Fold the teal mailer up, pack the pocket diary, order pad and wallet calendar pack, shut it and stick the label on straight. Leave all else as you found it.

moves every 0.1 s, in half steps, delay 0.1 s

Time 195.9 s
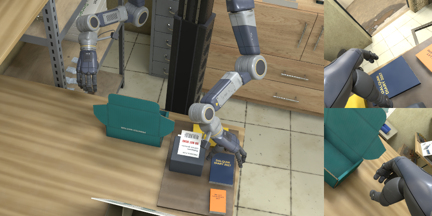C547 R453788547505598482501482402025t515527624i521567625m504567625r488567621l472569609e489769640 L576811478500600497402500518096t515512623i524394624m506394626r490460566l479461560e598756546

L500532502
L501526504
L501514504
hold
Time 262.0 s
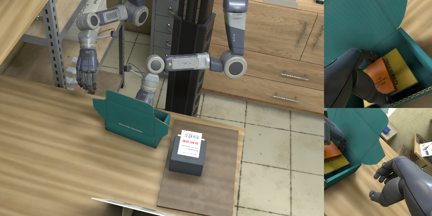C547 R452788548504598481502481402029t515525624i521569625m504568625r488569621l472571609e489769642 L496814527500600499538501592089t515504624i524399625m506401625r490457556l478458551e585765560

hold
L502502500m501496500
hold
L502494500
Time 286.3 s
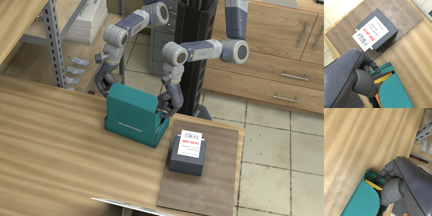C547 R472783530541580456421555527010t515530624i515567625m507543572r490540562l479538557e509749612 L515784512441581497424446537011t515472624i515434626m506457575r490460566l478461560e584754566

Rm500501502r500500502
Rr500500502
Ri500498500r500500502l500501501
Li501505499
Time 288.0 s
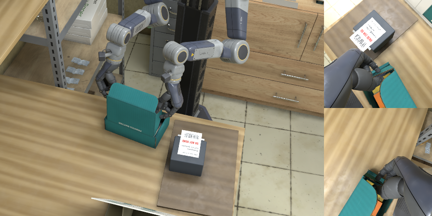C547 R472784530539579453418553522000t515542625i515567626m507544574r490540566l479539559e510753616 L514784512440580495427447543000t515458624i515434626m506457575r490460566l478461560e586756569

R502500504496500502500t500505498i500491498m500500497 L496500502496504501500t500496499i501509498r500500497
R505502505494496503500i500491498r500500498l501500498 L497498504496504501500t500496499i501508498m500500498l500500498
R507504511489494506500t500505498i501490497m500500498 L499500506496504502500t500494498i501509498m500500498r500499498
R510508517485492508500t500506497m500500498r500500498l500501498 L499502508492504503500t501493497i502510497m500500498r500499498l500499498
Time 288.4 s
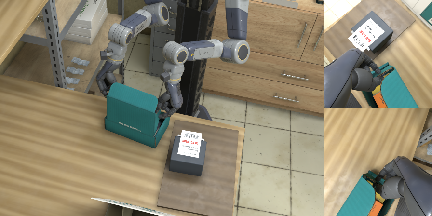C547 R473784531537579451416551518000t516544623i515564625m507544571r490540563l479539557e511755620 L514784512439579494428448546000t515457623i515437625m506457571r490460563l479461557e587757570

R512512519483490510500t500507497i502489497 L502506514484508504500t501492497i502512497m500500498
R512512519481488512500t500508497i502488497m500500498r499501498 L503510520478512505500t501492497i502513496m500500498r500500498
R512514519480486515500t500509497i502487497l500500499 L503510524476512505500t501491497i502514496l500500499
R515518520478486515500t499510496i502486496r500501498 L503512526474512505500t501490496i502515495m500500498l500500499e524526561
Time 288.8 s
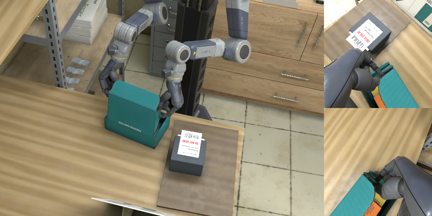C547 R474787534534575443411544506000t517545623i515564625m507544569r490541561l478540556e509763634 L515786515437577489432453557000t516455623i515437625m507456569r490459561l479460556e591762579

R515522522476486517500t499511495i502485495m500500499l501500499 L505518526471516506500t501489496i503516495r500499499l500500499
R513526523474484519500t499512495i503484495 L506522528467518506500t501488495i503517494r500499499
R513528521472482520500t499513495i503483494m500500498r500500499l500500499 L506524528463518507500t501487495i503518494m500499499r500499499l500500499
R511528519473482522500i503482494 L505524526461518507500t500486494i503519493m500499499r500500499
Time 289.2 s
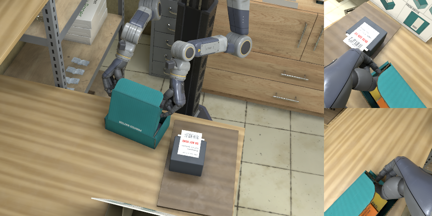C547 R476791539529569434405530489000t517545623i515563625m507544568r490542560l479540554e501769653 L517790519433571479441466573000t517455623i515437625m507456567r490458560l478460554e593768603

R510528517475482521500t499515494i503481493r499501499l500500499 L503524524460518505500t500485494i504520493m500499498r500500499l500500499
R510526513476484519500t499516493i504480493m500500499r499501499l500501499 L503524522462518503500t500485493i504522492r500500498
R506524511480484519500i504478492m500501499r500501499 L504524518466516500500t499484492i504523491l500499499
R503522510482484518500t499517492i504477491m500501498r500500499l500501499 L506522513470516500500t498484492i504525490m500500499r500499499
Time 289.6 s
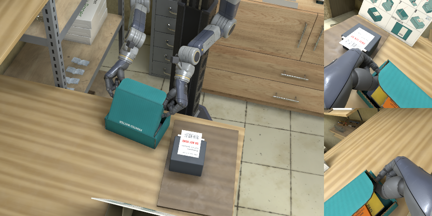C547 R477795542525561425404510476000t517545623i516563625m507544566r490542559l478541553e491769666 L519795523428562468451488587000t519454623i515436625m507455566r490458558l478460553e580766633

R505520509486486514500 L507520511476514501500t498483492i505525490r499499499l501499499
R505516509489488511500t498519491i505475490r500500499l501500499 L507518509482510500500i505526489m500500499
R503510506t498520490i505474489r500501499 L501510506490506501500t497481491i504527489m500500499l500500499
Rt495521489i503473488m500500499r500501498l500500499 Lt493479489i500528487m500500498r500500499l500500499
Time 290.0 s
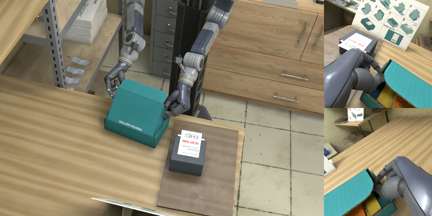C547 R476799544524557422405497469000t523544623i521564626m507545564r490542558l478541552e487769670 L521798524426557463458504591000t521455623i518437625m507455565r490458557l478458552e579765638

hold
hold
Rt495518492i504476491m500500499l500500499 Lt494482491i503524490r500499499
Rt494513495i503481494 Lt492487494i501519493l500500499
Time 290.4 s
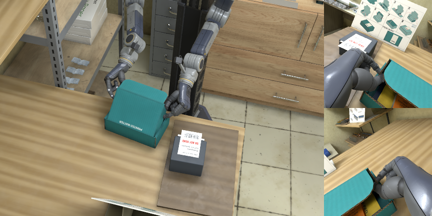C547 R476798543524557421405496469000t519545623i515563625m507545563r490543556l478541551e488769670 L521799524427557463457504590000t521455623i518438625m507455563r490458557l478459552e579764639

Rt494509496i503485495 Lt491490496i500515495
Rt493508497i502488496 Lt490492497i498513496
Rt494506497i502490497 Lt493494498i500511497
Rt495506498i502492498 Lt495495498i501509497
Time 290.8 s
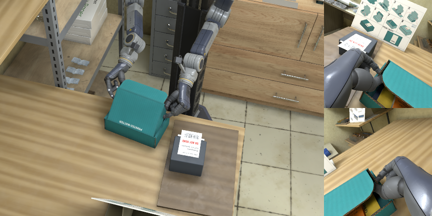C547 R477799544524557421405497468000t517543624i515563625m507545563r490543556l478541551e487769670 L521799524426557463458504591000t517457623i516438625m507455563r490457556l478459551e579765638

Rt495505498i501492498 Lt496496498i502508498
Rt496504499i501494499 Lt497497499i501505499
R502500502m500500501l501500501 Lt499499500i500501500
Ri501494499r500500501 Lt500501500i500499500
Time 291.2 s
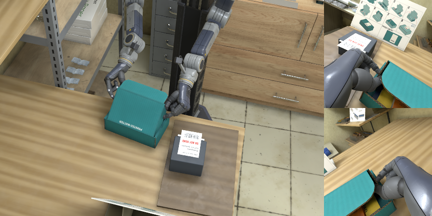C547 R477799544525557422405497468000t516542624i515564625m507545563r490543556l478541551e487769671 L521799524426557464458503591000t516458624i515437625m507455563r490457556l478459551e580765638

Rm500500502 Lt500502500i500498500
Rt497504498r500499501l500500501 Lt500503500i500497500
Ri501494498r500499501 Lt500507500i500495500m500500501r500501501l500500501
Lt499519501i500486500m500501505r500502503l501501503
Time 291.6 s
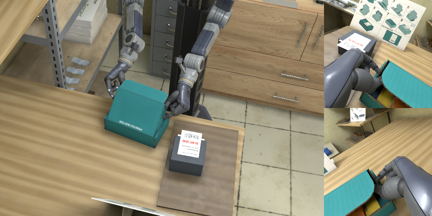C547 R477799544525557422406497467000t516542624i515564625m507545564r490542557l478541552e487769671 L520799524426556464459503591001t516460624i515434625m507455563r490457556l478459551e580765638

Ri501495499m499500501r500500501l501499501 Lt499520500i500482499m500502507r500503505l501503504
Lt499516500i500490500m500502508r500502506l501501504
Li500499500m499500506l500501503
Li500506500m499499504
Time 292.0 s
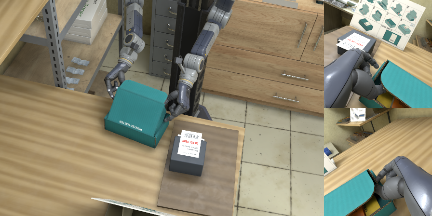C547 R477799544525557422406497467000t516542624i515564625m506545565r490542558l479540553e487769671 L520799524425556465459503591027t515480624i515418625m507458571r490460562l478461555e580765638

Lt500502500i500505500r500500502l500500502
Lr500500502l501500502
Lm500500501r500500502
Lr500500502l501500502
L504498499
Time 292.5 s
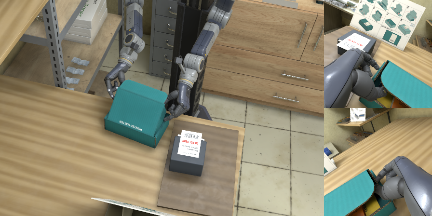C547 R477799544525557422406497467000t515542624i515564625m506545565r490542558l479540553e487769671 L520799524425556464459503591028t515483624i515423625m506457574r490460565l479461558e580765638

hold
L504500499
L506500503
L511500511
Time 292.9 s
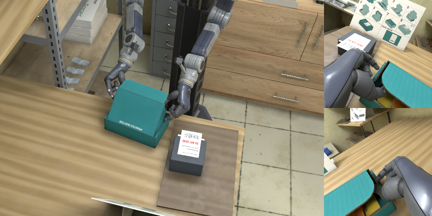C547 R477799544525557422406497467000t515542624i515564625m506545565r490542558l479540553e487769671 L521799524426556464459503591028t515483624i515423625m506457574r490460566l479461559e581765638

L516502518
L521502523
L529500524
L542492511
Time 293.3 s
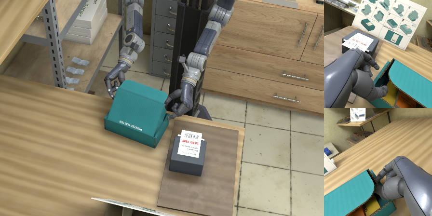C547 R477799544525557422406497467000t515542624i515564625m506545565r490542558l479540553e487769671 L525800528425556464459503591028t515483624i515423625m506457574r490460566l479461559e584763642

L546480494504500498500
L530468484515498492500
L512462482526496484500
L498458482534494479500
